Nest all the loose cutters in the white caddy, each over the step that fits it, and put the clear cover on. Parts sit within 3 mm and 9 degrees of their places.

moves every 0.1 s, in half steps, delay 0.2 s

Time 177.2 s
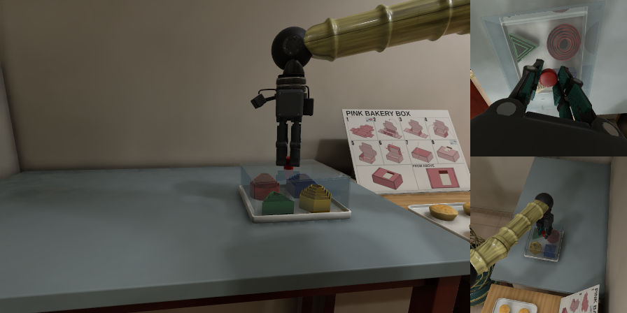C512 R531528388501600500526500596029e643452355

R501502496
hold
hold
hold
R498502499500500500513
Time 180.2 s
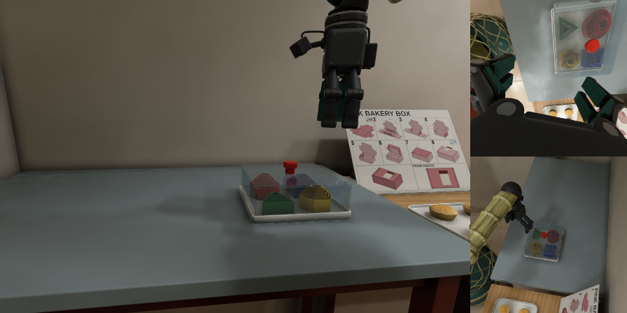C512 R544507359499600502526499596112e663448341

hold
hold
hold
hold
hold
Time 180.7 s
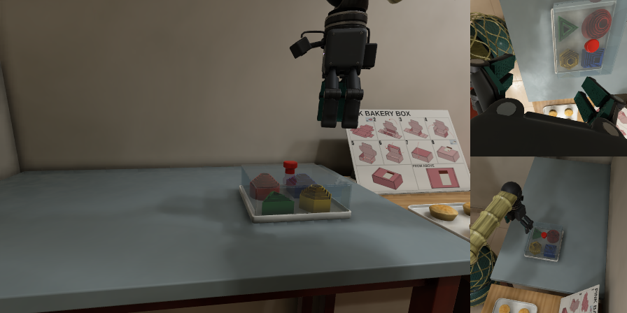C512 R544507359499600502526499596112e663448341

hold
hold
hold
hold
hold
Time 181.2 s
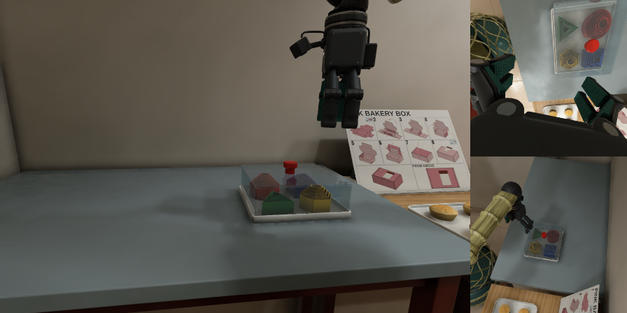C512 R544507359499600502526499596112e663448341

done
